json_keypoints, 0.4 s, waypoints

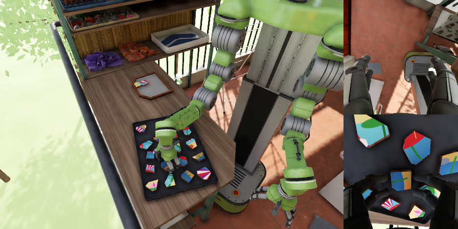R 528 -159 24, 0 0 -100, 16 99 0, 49, tips 18 -32 131, 18 33 131, -18 32 132, -18 -33 132. L 396 291 39, 0 0 -100, 0 -100 0, 126, tips 18 74 147, 18 -74 147, -18 -74 147, -18 74 147. Base. Camera 875 202 872, -51 -48 -72, -68 73 -1
{"right": {"points": [527.3, -158.8, 143.7, 521.8, -193.4, 23.8, 533.2, -125.2, 23.6], "thumb": [18.1, -32.4, 131.5], "index": [18.4, 32.7, 131.1], "middle": [-18.4, 32.1, 131.9], "ring": [-18.4, -32.7, 131.8]}, "left": {"points": [396.1, 290.9, 158.9, 395.9, 217.9, 38.8, 396.0, 364.0, 38.9], "thumb": [18.4, 74.0, 146.6], "index": [18.4, -74.1, 146.5], "middle": [-18.4, -74.1, 146.5], "ring": [-18.4, 74.1, 146.5]}, "base": [0.0, 0.0, 0.000]}

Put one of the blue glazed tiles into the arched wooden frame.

{"right": {"points": [527.2, -160.0, 131.3, 521.7, -190.9, 11.2, 532.2, -128.3, 11.4], "thumb": [18.1, -28.9, 130.5], "index": [18.4, 28.7, 131.1], "middle": [-18.4, 29.1, 130.9], "ring": [-18.4, -28.7, 130.8]}, "left": {"points": [396.2, 290.7, 158.8, 396.1, 217.8, 38.7, 396.2, 363.9, 38.9]}, "base": [-0.1, -0.1, 0.000]}
